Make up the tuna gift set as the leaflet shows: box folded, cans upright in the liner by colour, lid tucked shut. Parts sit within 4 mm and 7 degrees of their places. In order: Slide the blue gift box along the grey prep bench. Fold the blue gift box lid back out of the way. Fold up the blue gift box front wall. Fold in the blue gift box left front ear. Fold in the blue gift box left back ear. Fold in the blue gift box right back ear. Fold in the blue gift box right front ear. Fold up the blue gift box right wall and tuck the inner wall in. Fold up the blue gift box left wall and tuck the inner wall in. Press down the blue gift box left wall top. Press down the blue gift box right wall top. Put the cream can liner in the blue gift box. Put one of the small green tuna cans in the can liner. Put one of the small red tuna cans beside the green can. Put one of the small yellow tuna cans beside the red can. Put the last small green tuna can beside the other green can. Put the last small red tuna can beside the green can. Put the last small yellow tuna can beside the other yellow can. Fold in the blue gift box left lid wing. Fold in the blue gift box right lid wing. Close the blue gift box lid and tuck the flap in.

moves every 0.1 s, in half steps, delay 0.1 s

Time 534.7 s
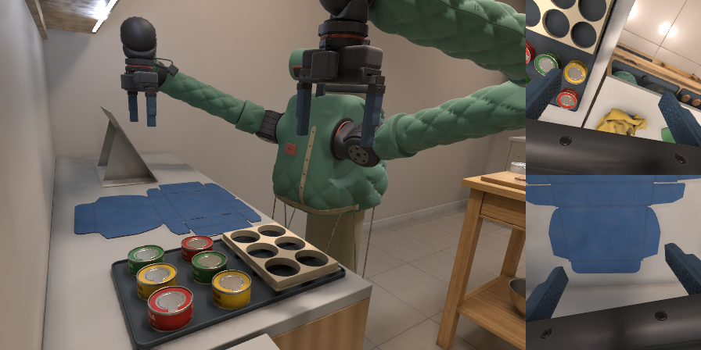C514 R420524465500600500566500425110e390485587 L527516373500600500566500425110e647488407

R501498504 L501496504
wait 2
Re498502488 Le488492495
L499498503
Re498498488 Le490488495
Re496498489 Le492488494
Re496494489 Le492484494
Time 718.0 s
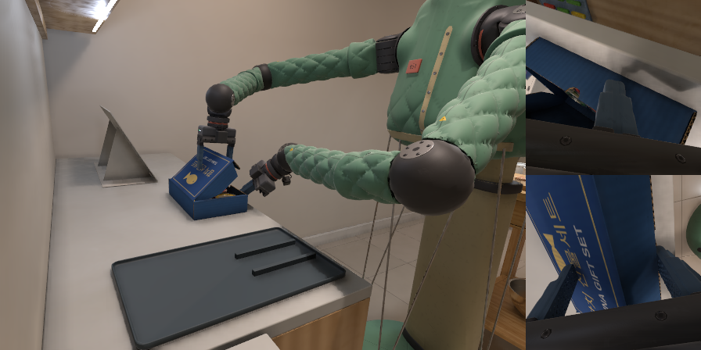C514 R463561498496600498586505552086e500482617 L484581497427566519515543411000e569527370

R499528498511500482500
hold
R502502499
R504502499503500497500
R504502499
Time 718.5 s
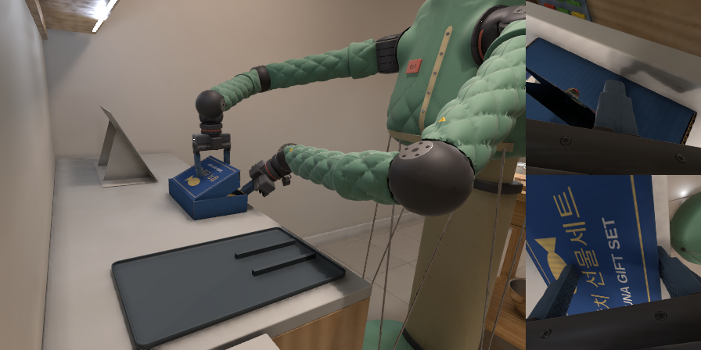C514 R463565498505600503586495552084e499483614 L484582497428566519515543411000e569527371

R504508501499500504500
R507516502495500510500
R507518502492500513500
R507518502492500513500e506508511
R507516502494500513500e504508507
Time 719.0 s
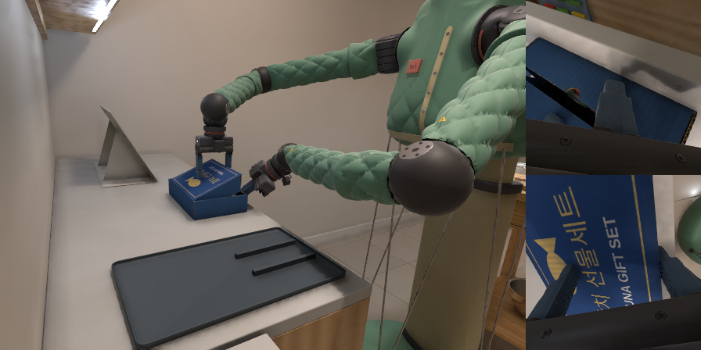C514 R464568498496600498586504552084e501484618 L484582497427566519515543411000e569527370

R506512500495498510500
R509508501496498508500
R514504504
R518500509501500497500
R520496510504500494500
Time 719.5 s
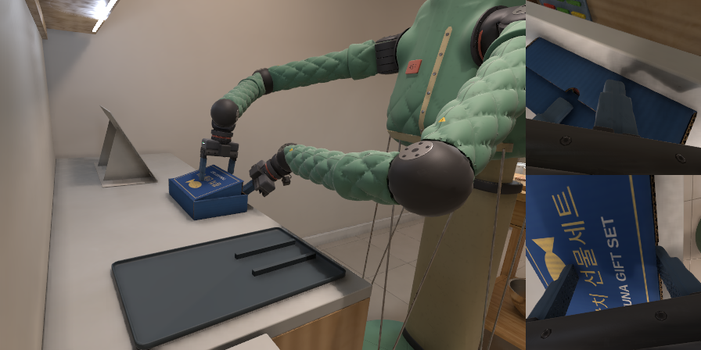C514 R466570500489599494585513552085e503485622 L484582497428566519515543411000e569527370

R520498508507500489500
R515502506508500487500
R509506501508500487500
R506510500510500486500
R504514501508500487500
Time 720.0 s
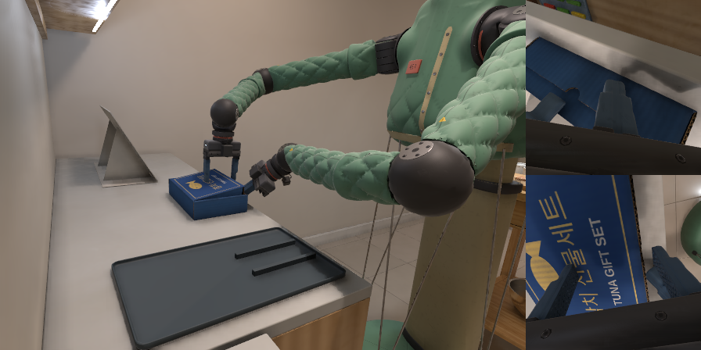C514 R469572501499600500585500552084e502486619 L484582497427566519515543411000e569527370

R504514499505500490500
R504514499
R504512501
R504512501
R503510501503500497500
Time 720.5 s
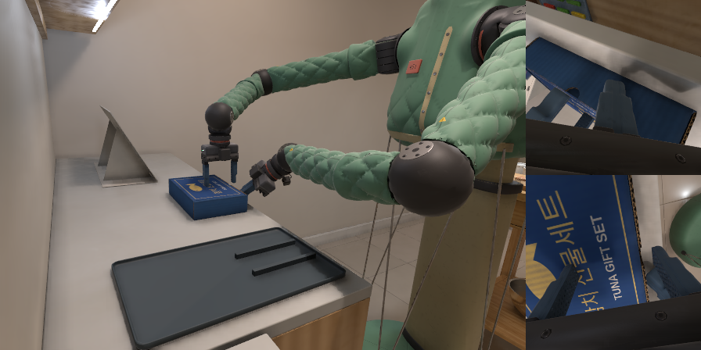C514 R469574501503600502585497552084e502487618 L484581497427566519515543411000e569527370

hold
R504510499
hold
hold
R503480501503500497513 L523490512500500500540
R499448509e497478503 L543480524500500500540
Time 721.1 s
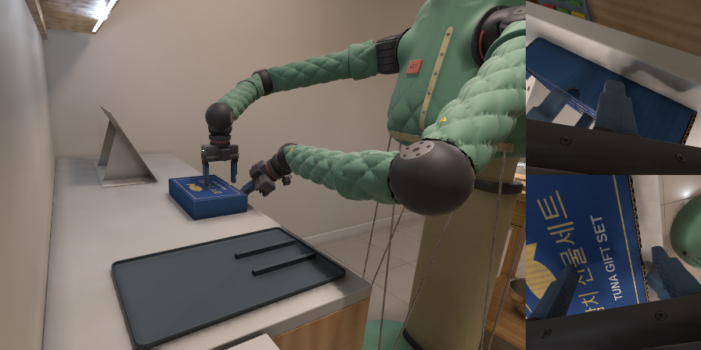C514 R469573501503600502585496552084e501486618 L485581498428566519515542411000e569527371

R488422535500500500500e504460526 L554462531500500500540
R477418564 L554444531501500502540
R468424588499500503500 L555436533501500502524e483492512
R461426595497500503500 L550438530e481486513
R460432595497500503500 L528460516
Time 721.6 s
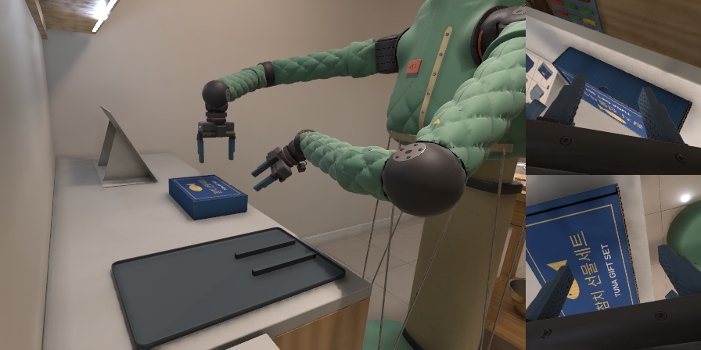C514 R461553519501600501585498552097e508475634 L499568506427566520515543411061e566527373

R461438586499500504500
R478462554
R495484516 L503498497
hold
hold
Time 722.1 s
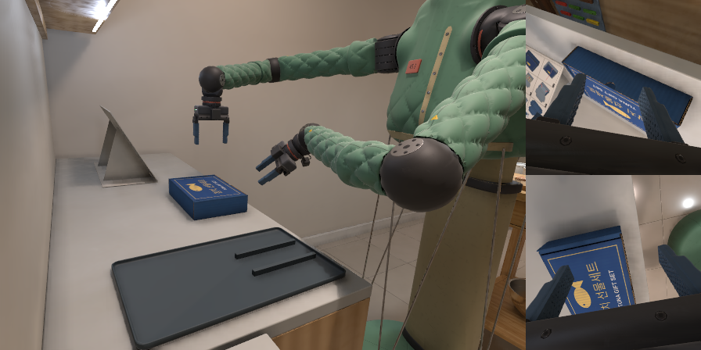C514 R456545531500600500585500552097e513471642 L500567507427566519515543411061e566527373

hold
hold
R503496501 L503498501
R504494501 L501498502
hold
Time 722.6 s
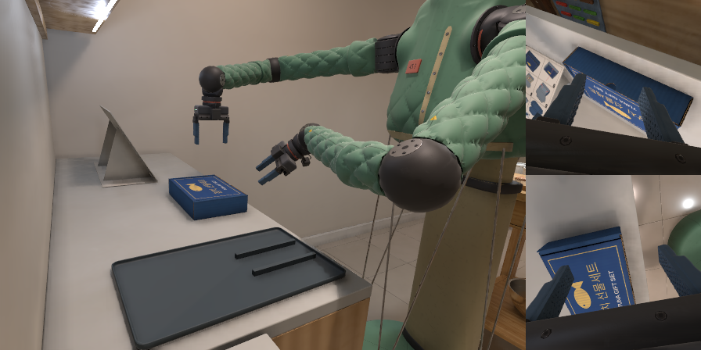C514 R456545532500600500586500552097e514471643 L500567507427566519515543411061e566527374

hold
L504496499
hold
hold
hold
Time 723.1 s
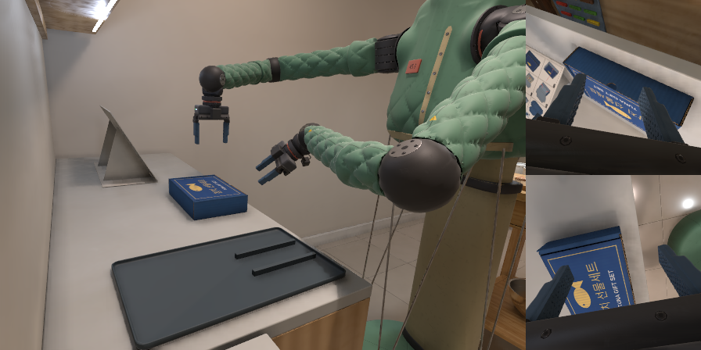C514 R456545532500600500586500552097e514471643 L500566507427566519515543411061e566527374

hold
hold
hold
hold
hold
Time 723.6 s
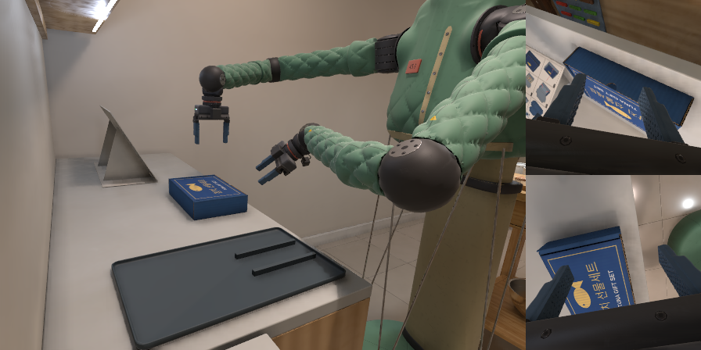C514 R456545532500600500586500552097e514471643 L500567507427566519515543411061e566527374

done
